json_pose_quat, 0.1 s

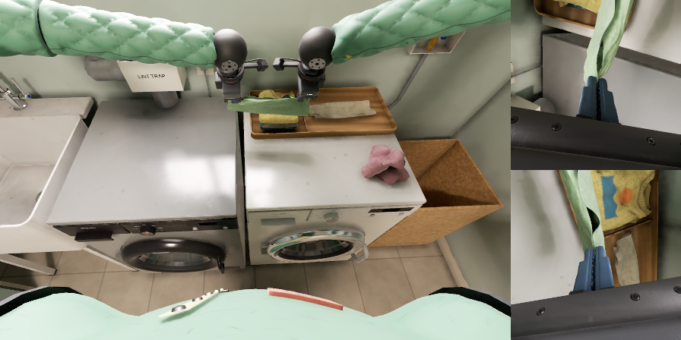R 748 -142 214, 33 1 -94, 94 3 33, 2. L 742 66 213, 34 2 -94, -94 -3 -34, 2. Base. Head 0 56. Camera 137 -1 722, 55 0 -83, 0 -100 0
{"right": {"position": [0.748, -0.142, 0.214], "rotation": [0.117, 0.686, 0.707, 0.122], "gripper": 0.002}, "left": {"position": [0.742, 0.066, 0.213], "rotation": [0.126, -0.709, 0.684, -0.117], "gripper": 0.002}, "base": [0.000, 0.000, 0.000], "head": [0.001, 0.977]}

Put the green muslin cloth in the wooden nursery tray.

{"right": {"position": [0.766, -0.185, 0.216], "rotation": [0.119, 0.687, 0.707, 0.122], "gripper": 0.004}, "left": {"position": [0.760, 0.023, 0.215], "rotation": [0.127, -0.710, 0.682, -0.120], "gripper": 0.000}}
